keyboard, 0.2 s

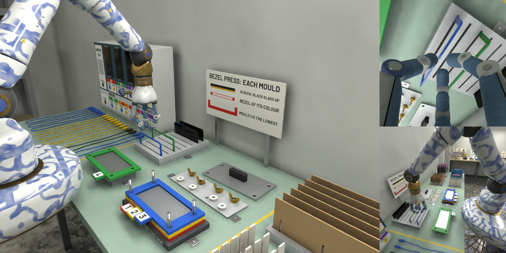R -163 360 969, -1 100 0, 78 1 62, 15, tips 0 -16 146, 13 7 146, -13 7 146. Base. Camera 473, -1 35 94, 100 2 0

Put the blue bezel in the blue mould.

> d3 f21 s3
